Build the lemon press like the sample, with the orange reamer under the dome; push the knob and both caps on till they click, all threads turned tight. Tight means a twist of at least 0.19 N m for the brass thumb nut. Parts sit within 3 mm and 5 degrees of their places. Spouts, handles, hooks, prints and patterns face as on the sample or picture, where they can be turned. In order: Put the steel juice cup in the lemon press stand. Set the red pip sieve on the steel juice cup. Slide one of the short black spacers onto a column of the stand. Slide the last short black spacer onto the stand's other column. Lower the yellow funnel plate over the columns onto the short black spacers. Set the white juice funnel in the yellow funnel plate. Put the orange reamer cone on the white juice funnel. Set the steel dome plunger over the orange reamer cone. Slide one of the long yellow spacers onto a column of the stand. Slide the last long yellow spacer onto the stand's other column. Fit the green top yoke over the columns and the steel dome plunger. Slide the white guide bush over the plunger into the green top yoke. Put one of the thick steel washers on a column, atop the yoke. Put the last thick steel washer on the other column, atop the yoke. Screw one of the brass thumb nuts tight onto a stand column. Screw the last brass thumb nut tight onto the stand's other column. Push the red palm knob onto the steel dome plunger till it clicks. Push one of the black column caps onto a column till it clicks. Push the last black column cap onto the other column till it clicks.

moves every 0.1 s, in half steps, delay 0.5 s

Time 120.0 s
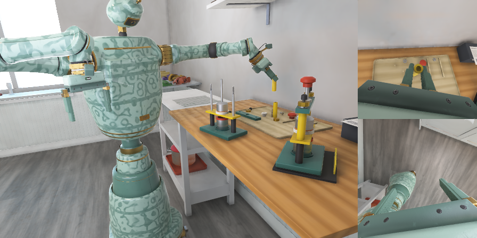C517 R427544423500600500432500427110e355494418 L611541533566575500500500400019e550501601

Re500502500 L399474469499492502500e507450450
L399474469499492502500
L399474469501492503500
L399474469502492501500
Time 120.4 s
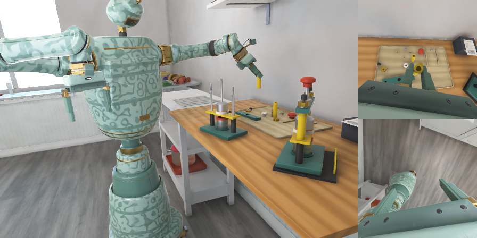C517 R427544423500600500432500427110e355494418 L590535527565576503506499400019e552497596

L398472471500492500500
L400472471499492502500
L406476473501492503500
L421480479502492501500
